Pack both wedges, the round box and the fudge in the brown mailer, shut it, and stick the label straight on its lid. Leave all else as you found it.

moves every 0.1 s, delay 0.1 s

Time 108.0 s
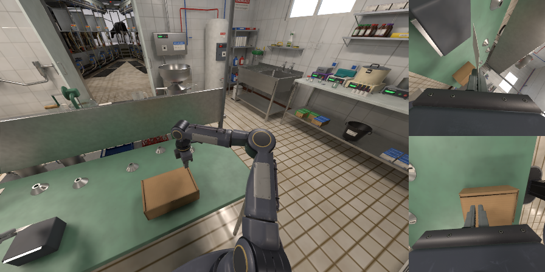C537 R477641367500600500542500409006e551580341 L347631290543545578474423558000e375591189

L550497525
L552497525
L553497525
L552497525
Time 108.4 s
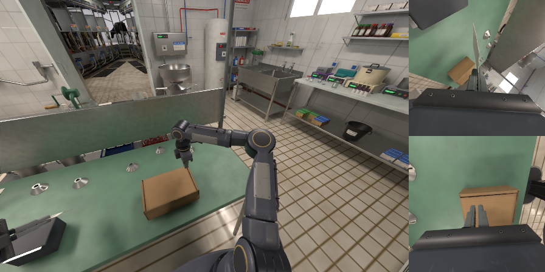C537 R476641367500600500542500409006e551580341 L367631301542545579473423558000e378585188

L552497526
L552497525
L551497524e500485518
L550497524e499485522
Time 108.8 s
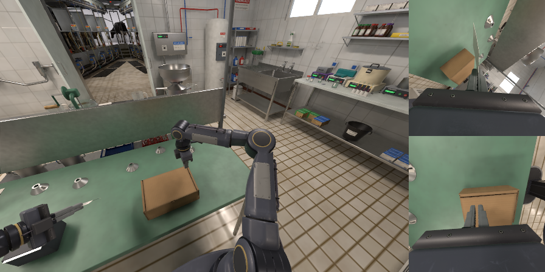C537 R476641367500600500542500409006e551580341 L388630311542545579473423558000e379580191

L550497525e497488525
L552497525
L551497524
L551497524
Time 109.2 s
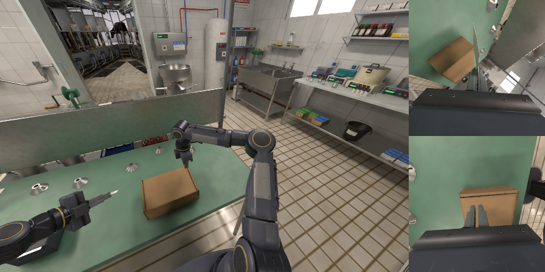C537 R476641367500600500542500409006e551580341 L409629322542545579473423558000e378575201

L550497524
L552497525500499500500
L551498525
L552497525
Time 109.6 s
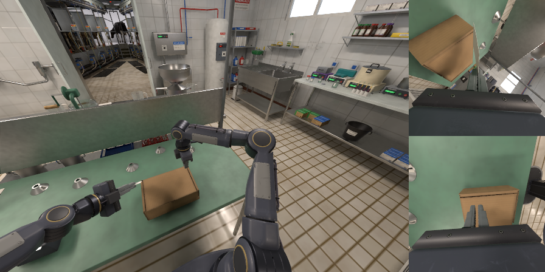C537 R476641366500600500542500409006e551580341 L429628333542545579473423558000e378570218

L551497524
L549497523
L546500522
L539504518e518496543
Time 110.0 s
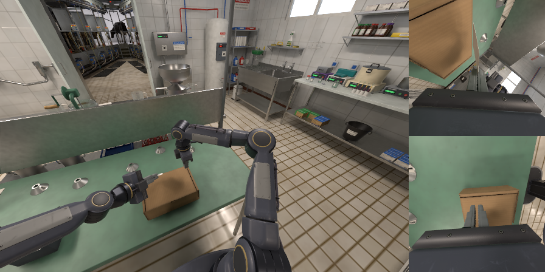C537 R476641366500600500542500409006e551580341 L450628343542545579473423558000e385563239

L525512510e506507532
L510518502e495515521
L503521496e489519514
R498500498500500501500 L502519494e489518511
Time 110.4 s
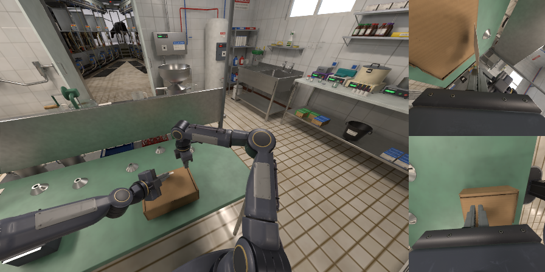C537 R476641366500600500542500409006e551580341 L458634347542545579473423558000e388565252

R489503494498500505500 L504519491e490518509
R478506490495500510500 L505519490e491518509
R469509487494500513500 L505520489e491519509
R465510485493501515500 L504519491e491519510
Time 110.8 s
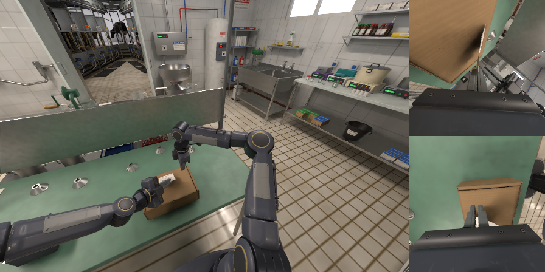C537 R470643364491599496542500409006e550582342 L460641344542545579473423558000e384572256

R463510483493500516500 L503519492e492519510
R464510484493500516500 L502517495e493518509
R468512486494500514500 L501511496e496512506
R474515488495500512500 L501504498e498505502
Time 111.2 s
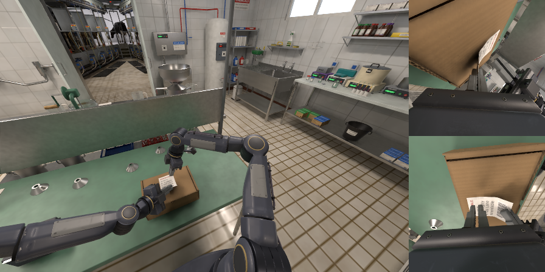C537 R455648358470594486542500409006e549591346 L461649341542545579473423558000e381580260

R485516493497500507500 Le500501500
R494516496 L501499499500500500514
R499510499500500501500
R501504499
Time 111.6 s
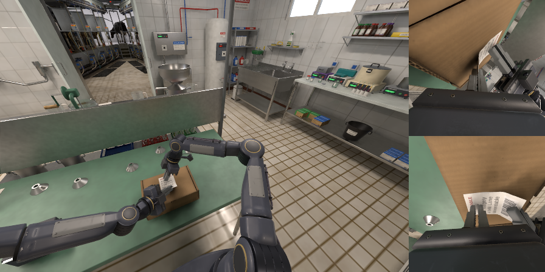C537 R450653355462591483542500409005e548598348 L461650341542545579473423558000e380581260

hold
L501499498
L504498490
L509498480
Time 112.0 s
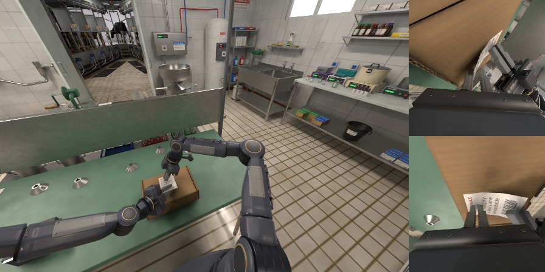C537 R450653356461590483542501409006e549598348 L461649341542545579473423558014e380581261

L512497474e501496498
L510495472500500500513e500494495
L496489472e496487477
R501503498 L481482473500500500530e492480454
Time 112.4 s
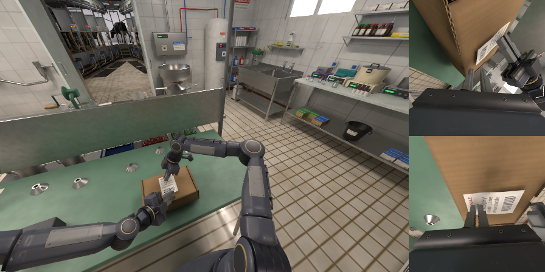C537 R449654356461590483542501409006e549598348 L465648330542545579473423558014e381579259

R503497494 L467477476e492477434
R506491488 L460476479500500500536e495479423
R508491481 L458475479e500486421
R511498477 L459476480500500500516
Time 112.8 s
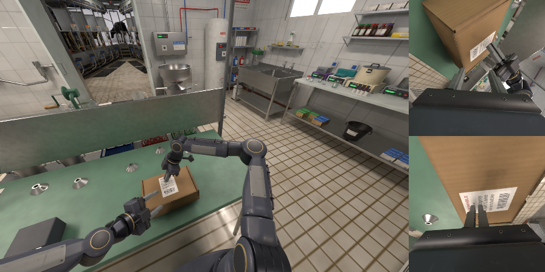C537 R451652353461591483542500409006e550597348 L451639321541545579472424558061e378570235

R509506482 L465479483
R505511491 L473484487
R502509497 L484491493500500500500
R501503498
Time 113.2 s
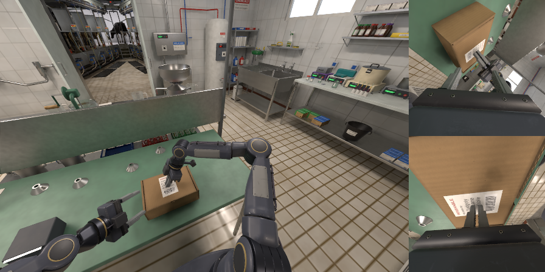C537 R454654347461591483542501409006e554595347 L438631315541546579473424558070e380568209

R503497495e502502500 L500499500
R505491490
R508491482
R511498477
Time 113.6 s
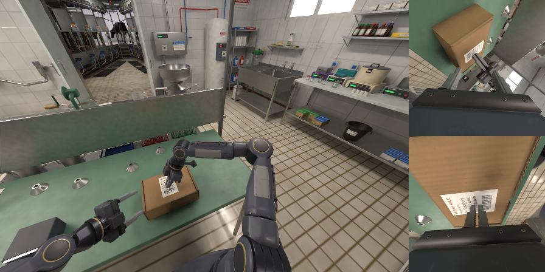C537 R455652344462591483542500409006e555595346 L437631314542546579473424559070e381569206

R509507481
R505511490
R502508496
R501502498
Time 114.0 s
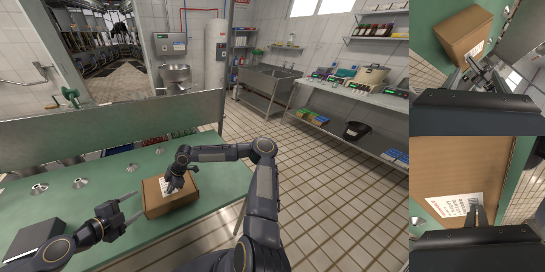C537 R457654338461591483542501409006e558593345 L437631314541546579473424558070e381569206

R502493498
R505481498499500500516
R516471501e515491492
R530469505500500500536e528490487
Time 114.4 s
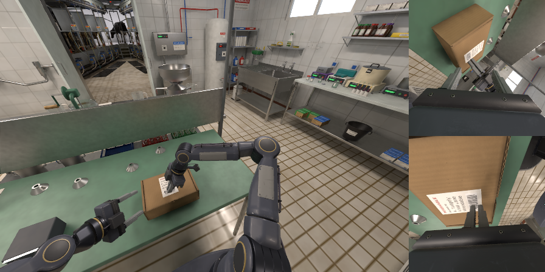C537 R459649338461591482542500409006e559591344 L437631314542545579473424558070e381569206

R541472507e536490482
R546474508500500500540e539491478
R548476508500500500533e539493476
R546478508500500500529e535495476
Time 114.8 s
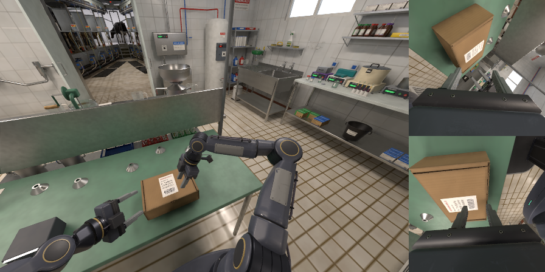C537 R475638341461591483541500409048e573587337 L437631314542545579473424558070e381569206

R539481507
R529486505
R516492503
R506496501
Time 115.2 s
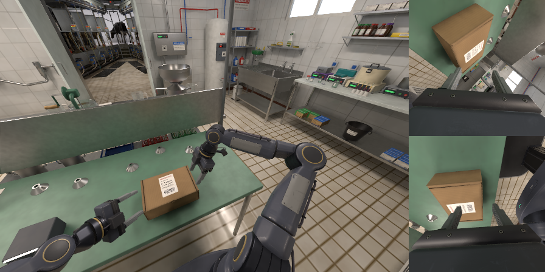C537 R490631344461590483541501409070e585585328 L437631315542545579473424558070e381569206

R501499499
hold
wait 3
R500500500
hold
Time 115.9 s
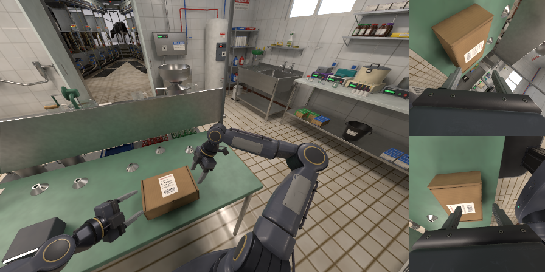C537 R490631344461591483541500409070e586585327 L437631315541546579473424558070e381569206

hold
hold
hold
hold
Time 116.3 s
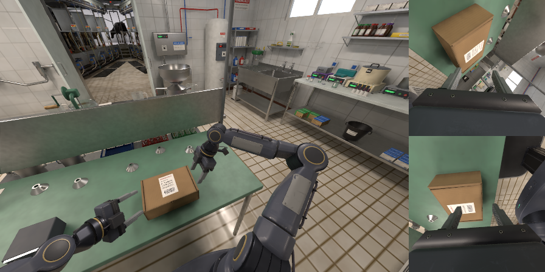C537 R490631345461591483541500409070e586585327 L437631315541546579473424558070e381569206

hold
hold
hold
hold
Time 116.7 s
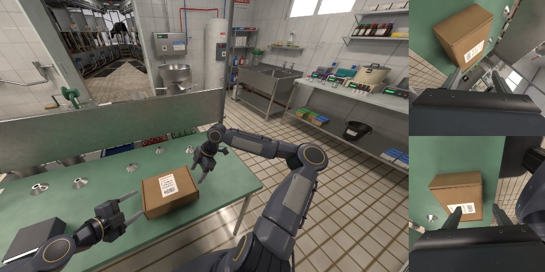C537 R490631345461591483541500409070e586585327 L437631315541546579473424558070e381569206

done
